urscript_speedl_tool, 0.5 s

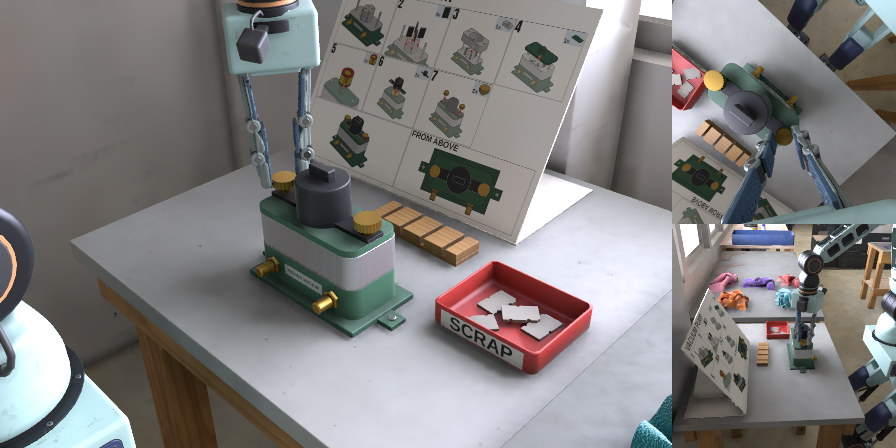R -79 375 761, 0 100 0, -99 0 -15, 28. Camera 513, -2 51 86, 100 5 0

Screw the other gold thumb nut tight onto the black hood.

speedl(in_tool([0.000, 0.001, 0.000, -0.02, 0.01, -1.70]), a=5)
rq_move(175)
